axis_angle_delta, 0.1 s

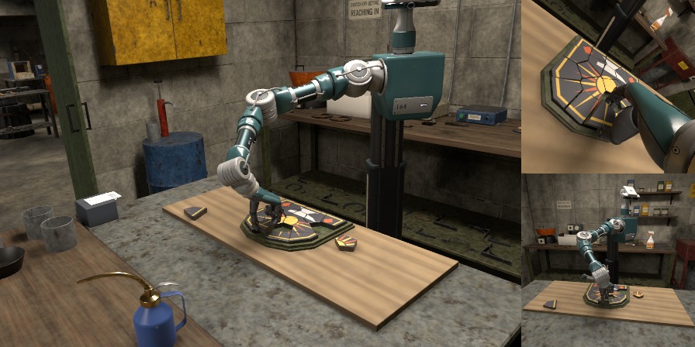R 340 -512 68, 0 0 -100, -50 86 0, 44, tips 15 16 124, 23 77 125, 7 73 125, -10 43 56, -22 42 51. Base. Camera 1536 -539 636, -95 2 -32, 4 100 -6

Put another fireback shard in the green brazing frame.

position: 0.0 0.1 -0.4; rotation: -0.41 -0.56 0.72 0.4; gripper: 2.9; thumb: 0.4 3.8 -1.2; index: -0.2 -2.0 -0.5; middle: -0.1 -1.9 -0.7; ring: 0.0 -0.1 0.0; little: 0.1 0.0 0.0
base: 0.0 0.0 0.0
